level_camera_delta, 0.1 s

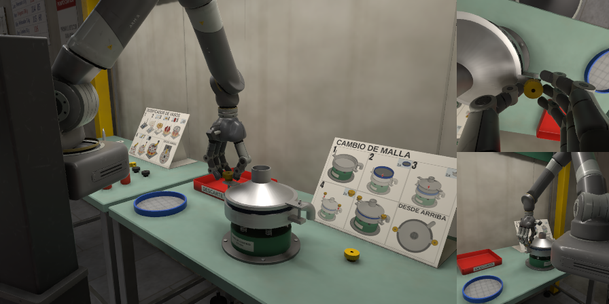R -4 345 1075, 0 100 0, -81 0 59, 34, tips 0 -29 176, 30 22 177, 0 28 178, -30 22 177. Base. Camera 542, 0 25 97, 100 2 0

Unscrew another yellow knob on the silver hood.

R500500501500498500504t500498500i500504500m500503500r500504500 B500500500
